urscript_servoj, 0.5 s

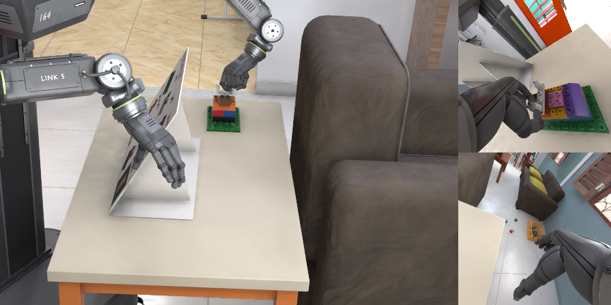R joints 54 58 -68 115 39 -68 59, 520 -227 242, 0 0 -100, 100 0 0, 81, tips 13 -10 103, 18 89 104, 3 90 105, -11 90 102, -24 88 86. L joints 51 74 -96 60 129 -80 -152, 291 516 94, -1 -3 -100, 52 85 -3, 5, tips 14 -26 90, 15 -49 92, 5 -37 53, -8 -36 47, -18 -35 43. Torso joints 672. Base. Camera 1198 -1279 923, -40 80 -45, 88 47 5
servoj([0.9396, 1.0159, -1.1786, 2.0083, 0.6720, -1.1945, 1.0375]) # right
rq_move(0) # right
set_thumb([0.013, -0.010, 0.103]) # right
set_index([0.018, 0.089, 0.104]) # right
set_middle([0.003, 0.090, 0.105]) # right
set_ring([-0.011, 0.090, 0.102]) # right
set_little([-0.024, 0.088, 0.086]) # right
servoj([0.8916, 1.2991, -1.6747, 1.0525, 2.2566, -1.3950, -2.6559]) # left
rq_move(239) # left
set_thumb([0.014, -0.026, 0.090]) # left
set_index([0.015, -0.049, 0.092]) # left
set_middle([0.005, -0.037, 0.053]) # left
set_ring([-0.008, -0.036, 0.047]) # left
set_little([-0.018, -0.035, 0.043]) # left
set_torso([0.672])
set_base([0.000, 0.000, 0.0000])

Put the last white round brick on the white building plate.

servoj([0.9405, 1.0148, -1.1785, 2.0080, 0.6722, -1.1959, 1.0373]) # right
servoj([0.8844, 1.2913, -1.6745, 1.0426, 2.2595, -1.3914, -2.6616]) # left
rq_move(255) # left
set_thumb([0.015, -0.029, 0.088]) # left
set_index([0.016, -0.045, 0.089]) # left
set_middle([0.005, -0.037, 0.054]) # left
set_base([0.000, 0.000, 0.0001])
